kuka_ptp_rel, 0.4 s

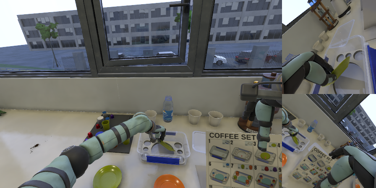R joints 128 65 -84 116 120 -98 110, 456 -97 1186, 0 0 -100, 100 0 0, 81, tips 13 -10 103, 18 89 104, 3 90 105. L joints 63 37 -45 62 79 -56 12, 680 166 860, 8 -5 -100, -85 51 -9, 0, tips 13 -31 104, 17 -43 105, 4 -42 104. Torso joints 237. Base. Camera 154 36 1394, 83 36 -43, 38 -92 -5

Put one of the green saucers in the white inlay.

R: PTP_REL {A1 0.04, A2 -0.04, A3 0.00, A4 -0.06, A5 0.04, A6 -0.03, A7 -0.01}
L: PTP_REL {A1 -5.99, A2 1.89, A3 -0.47, A4 4.18, A5 -3.14, A6 4.36, A7 -0.42}
L: SET_index({index_x -0.5, index_y -1.7, index_z 0.8})
